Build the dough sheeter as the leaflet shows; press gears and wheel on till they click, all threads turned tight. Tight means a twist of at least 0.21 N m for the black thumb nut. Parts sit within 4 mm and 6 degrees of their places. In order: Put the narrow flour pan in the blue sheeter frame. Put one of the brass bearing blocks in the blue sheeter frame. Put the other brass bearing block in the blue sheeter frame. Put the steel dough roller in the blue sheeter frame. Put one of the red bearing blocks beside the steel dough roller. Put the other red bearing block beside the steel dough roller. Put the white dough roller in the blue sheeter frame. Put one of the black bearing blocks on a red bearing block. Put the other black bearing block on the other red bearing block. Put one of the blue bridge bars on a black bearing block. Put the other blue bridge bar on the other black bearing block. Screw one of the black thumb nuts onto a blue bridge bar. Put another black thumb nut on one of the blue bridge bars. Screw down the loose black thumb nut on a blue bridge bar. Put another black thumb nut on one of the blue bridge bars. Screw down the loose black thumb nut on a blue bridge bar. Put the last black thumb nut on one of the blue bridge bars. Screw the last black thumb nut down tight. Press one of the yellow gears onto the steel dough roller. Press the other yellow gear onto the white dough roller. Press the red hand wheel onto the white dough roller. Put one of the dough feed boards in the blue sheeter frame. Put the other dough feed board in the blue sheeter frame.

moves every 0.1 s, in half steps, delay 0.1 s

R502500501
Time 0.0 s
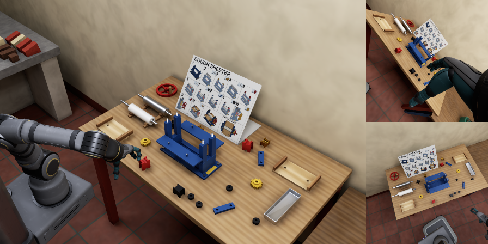C539 R448710459500600500554500584081t513490603i518589604m503590605e364672461

R502494501
R502482501e500482500
R500468503e500468500
R502464504e500460500
R502474504e500470500
hold
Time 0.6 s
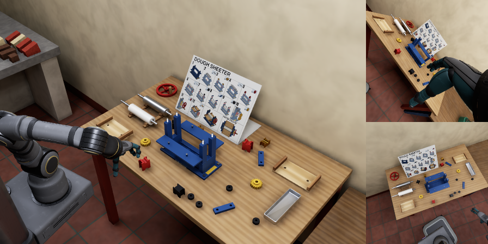C539 R448705459500600500554500584081t513490603i518589604m503590605e364667461

R502496501
hold
hold
hold
B501499500
B504494497
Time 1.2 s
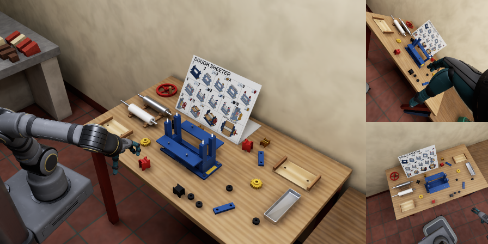C539 R448704459500600500554500584081t513490603i518589604m503590605e364667461

B509485494
B515474489
B520464485
B525456482
B529450479
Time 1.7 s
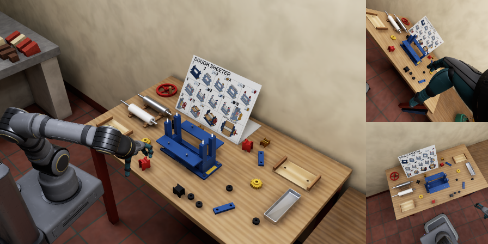C539 R463704454500600500557500582081t513490603i518589604m503590605e380667460

B532444477
B534440475
B535437474
B535437474
B535439474
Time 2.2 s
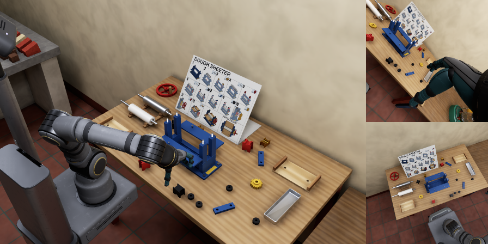C539 R496704443500600500564500577081t513490603i518589604m503590605e413667456

B533442476
B530447478
B526454481
B522462484
B517471488
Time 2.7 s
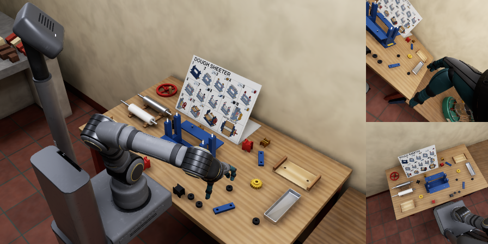C539 R523704430500600500569500572081t513490603i518589604m503590605e440667450

B512480492
B506490496
hold
hold
hold
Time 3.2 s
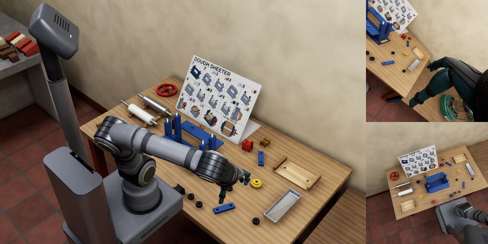C539 R528704428500600500570500571081t513490603i518589604m503590605e446667448

hold
hold
hold
R514516518500506500500t500501501i500499501m500498500
R529534537500514500500t500507501i500493501m500493500
R549556568500526500500t500511501i500488501m500488500
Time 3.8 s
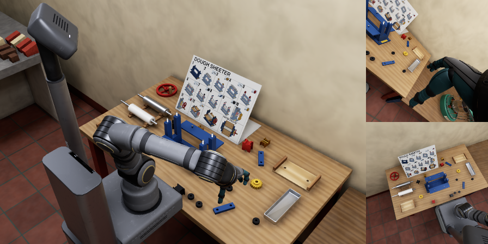C539 R529705429500600500572500570081t513490604i518588605m503589605e446666450

R564568591500536500500t500514501i500489500m500488500
R574574607500548500500t500513500i500494499m500488500
R582578610500556500500t500512500i500493499m500488500
R588582605500562500500t500512500i500490500m500488500
R596586595500566500500t500513500i500489500m500488500
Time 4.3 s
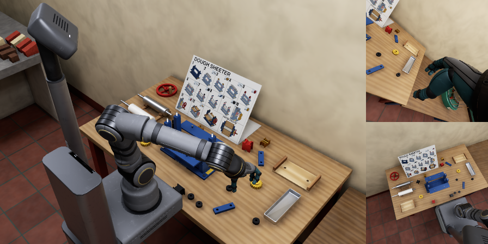C539 R542719448500600500589500546051t513509605i518573606m503571605e448663460

R601594585500570500500t500511500i500489500m500488500
R603602573500574497500t500508500i500489500m500495500
R600612563500576497500t500503500i500494500m500495500
R596618555500576497500t500499500i500498500m500499500
R592622555500574497500t501508498i500494498m500495499
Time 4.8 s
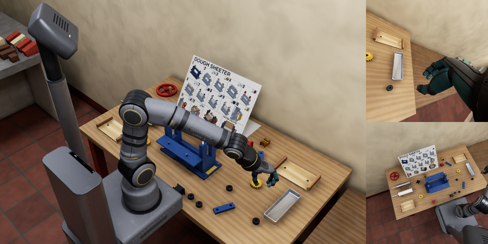C539 R562740464499600500600501496025t513521605i518558606m503558605e469663478

R586626555500572497500t500501500i500498500m500499500
R577628561500568497500t500506499i500495499m500498499e608612662
R568628566500564497500t499498501i500502501m500501501e589636658
R556624572500558497500m500501500e566648638
R546616578498550499500e546648611
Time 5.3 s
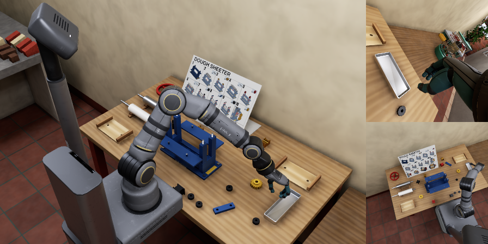C539 R579767476499600501586501448019t513524604i518555605m503556605e490685508

R531600574498540499500i500501500e528628582
R522582564498528499500
R510562546500516497500
R506546525501508498500
R502526511
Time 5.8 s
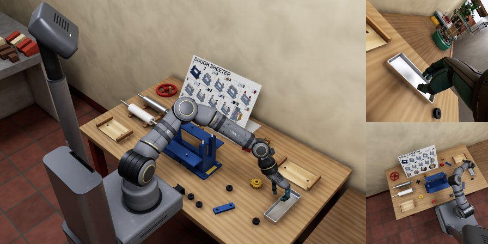C539 R584785489500600500571500429022t512522605i518557605m503557605e494705520

R502514504500502500500
hold
hold
hold
R498514499
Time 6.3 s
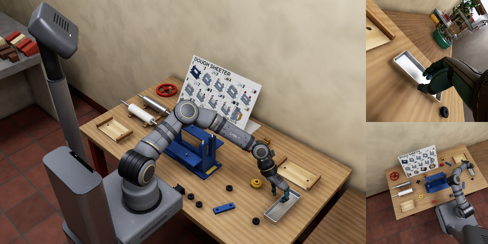C539 R584788490500600500570500428022t512522605i518557605m503557605e495707521

R498532499
R498544499
R501542498t500504500i500497500m500498500
R503528500t500506500i500495500m500495500
R502514501t500506500i500495500
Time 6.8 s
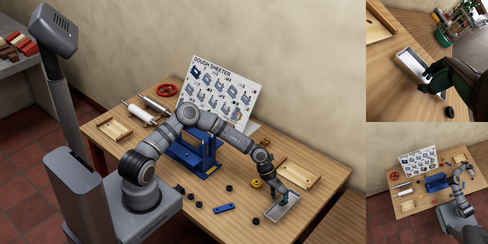C539 R584795490500600500570500428020t512524605i518556605m503556605e496711521

Rt500506500i500494500m500495500
R500500500t500506500i500494500m500495500
Rt500506500i500494500m500495500
Rt500506500i500494500m500495500
Rt500505500i500494500m500495500
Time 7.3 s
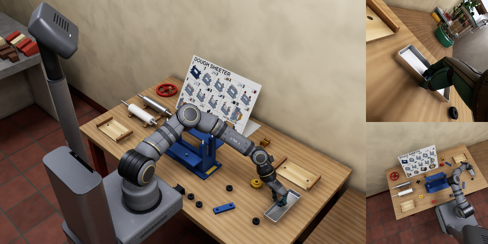C539 R584796490500600500570500428003t513532605i518547606m503549605e497712521

Rt500502499i500497500m500495500
Rt500504499i500497499m500499500
R498500499t502521491i499486494m500495497
Rt505538478i498477487m501490493
Rt508547465i496471480m501486491
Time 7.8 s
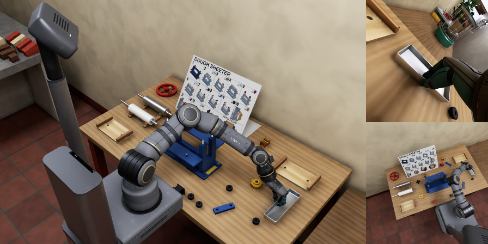C539 R584796490500600500570500428000t512533605i519543606m503545605e496711521

hold
Rt509545466i496470480m500485491
R500488500m501484491
R500470500
R501442506500494500500
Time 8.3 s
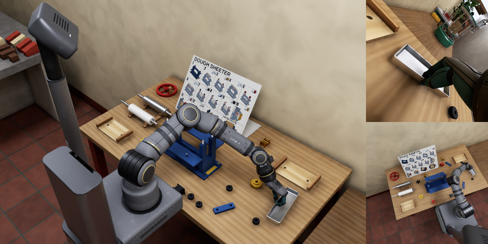C539 R584795490500600500570500428000t511535605i518543606m503546605e496710521

R503416515500488500500
R502400534499480502500
R498396556498472503500
R491400578496464505500
R481406588495460506500
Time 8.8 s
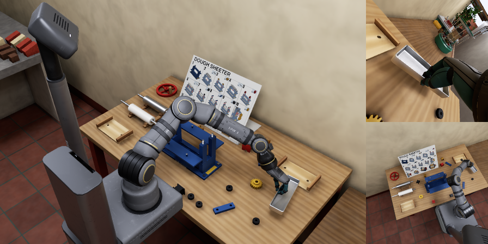C539 R584778496499600499578500437000t511536604i518543606m503546605e490698520

R470412593495456506500
R459418594497452508500
R447422596497448508500
R438424591497446508500
R429426587497446510500
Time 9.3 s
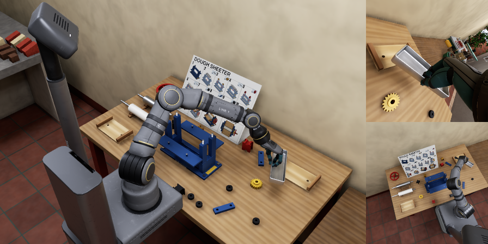C539 R576760515495600495594503467000t511536604i518543606m503546605e478684518

R421428581497444510500t511544467m502483490
R415432576499444512500
R410434572499442512500e442444444
R406438567500444513500
R402440563500444513500
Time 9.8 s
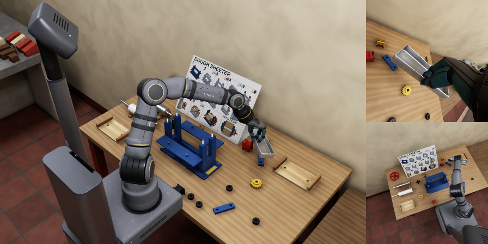C539 R559745532491599491599509507000t512536605i518543606m503546605e465672507

R395444558500446513500
R392446553500446513500
R388452551500448513500
R385456548502452514500
R382462546502456514500
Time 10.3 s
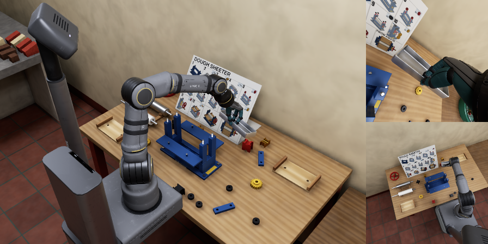C539 R536734544488598486588517544000t512536605i518543606m503546605e458663490

R379470541500460513500
R377484537502464511500
R375498533500468510500
R381520528501476508500
R395544523
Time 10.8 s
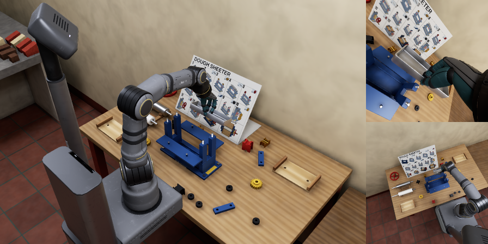C539 R510730552484597483571523567000t512536605i518543606m503546605e460661475

R417574517
R442600511
R464614508
R484616505t511544467i497469479m501482489
R496604502
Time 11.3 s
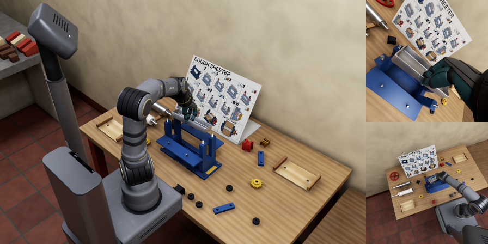C539 R495748555483597482568524569000t512536605i518543606m503546605e457662480

R503590500
R504572498
R504556498
R503538500
R500522500
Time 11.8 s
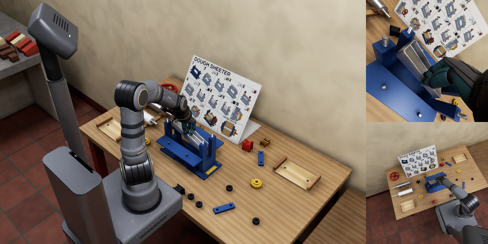C539 R495765555483597483568524569000t511535605i518543605m504545605e455664492

R500510500
hold
hold
hold
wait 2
R503496500
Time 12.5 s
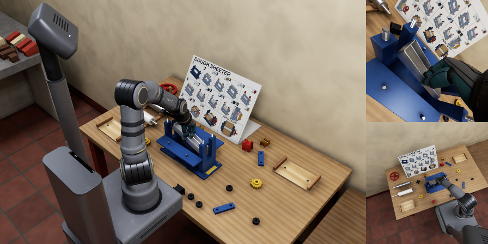C539 R495767555483597483568524569000t511535605i518543605m504545605e455664493

hold
Rt512545466i497470481
hold
R502500501
Ri497469479m500483488
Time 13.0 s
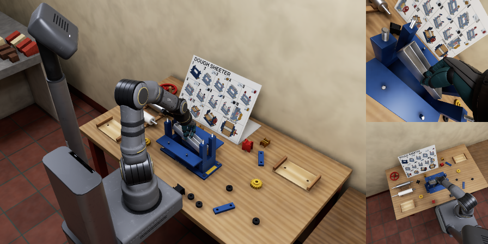C539 R495766555483597483568524569000t513536605i518544606m504545605e455664493

hold
R503510500498502499500
R504528501497506498500
R504548501496508499500
R504562501494506501500
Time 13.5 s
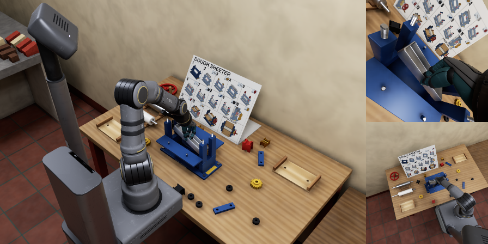C539 R495770555484597482570525567000t513536605i518544606m504545605e454665497

R503570500495502504500
R501572498495500506500
R500566497494500508500
R498554496493500510500
R495544494491500508500
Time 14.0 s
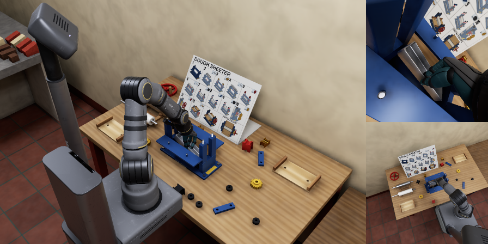C539 R495784555479595477569531565000t513536605i518544606m504545604e457671508

R493538492490500510500e513520530
R495532494t511544466m500485491e509518524
R503526500499500502500e508514519
R506522502504500498500e508510513
R506518505505500496500
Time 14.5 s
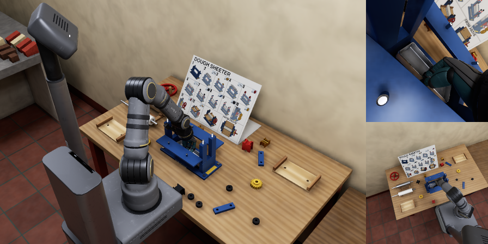C539 R495791554477594474568535564000t514534605i518543606m504544603e459674512

R505516504
R505514506t510546465i497471480m500487493
hold
hold
R505506504i497473482m500489494
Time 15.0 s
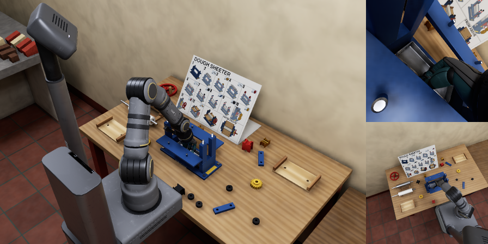C539 R495793554478595476569533565000t514532605i518541605m504542603e460675514

hold
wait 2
R505496506
R505492506
R505496506
R507504508
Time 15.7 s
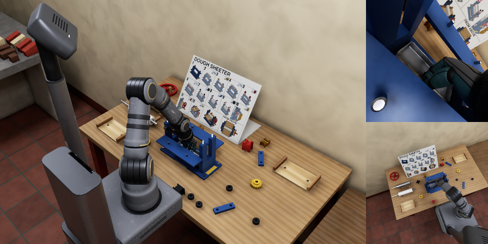C539 R495792554478594475569533565000t514532605i518541605m505542603e460675513

R507508508
R507508508
hold
R508506509t509548464m499490495
Rt507548465i497472481m499488494
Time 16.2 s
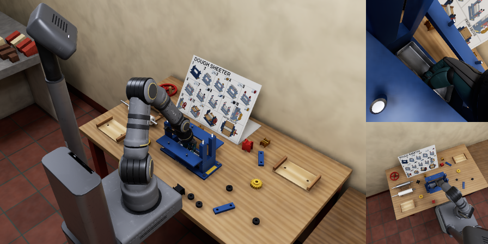C539 R495793554478594475569533565000t514532606i518541605m505542603e460675514

hold
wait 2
R505496504
R502488501
R500472500
R500464500
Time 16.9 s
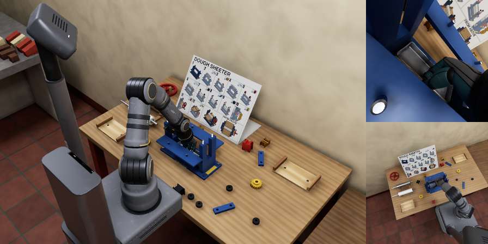C539 R495792554478594476569533565000t513532605i517541605m505542603e459674513

R496478495496500505500
R496500492495500506500t508546466i497471479m499487491
R498518496496500505500
R505522504501500498500
R510518507
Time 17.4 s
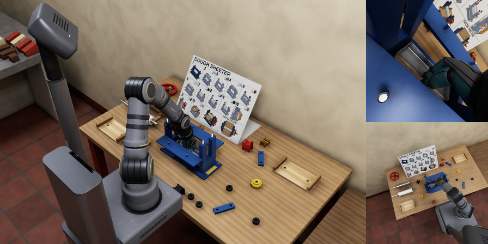C539 R494790554476593474568536564000t513533605i518542605m505543603e459674512

R510516507504500495500
R508514506
R508512506
hold
Ri497473481m500489494
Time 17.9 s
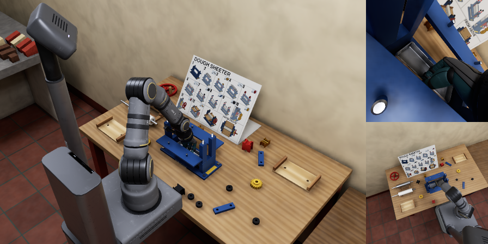C539 R495793554478594475569533565000t512531606i517540604m504542603e460675514

hold
R508504506
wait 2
R505496504
R503488500498502503500
R501472498
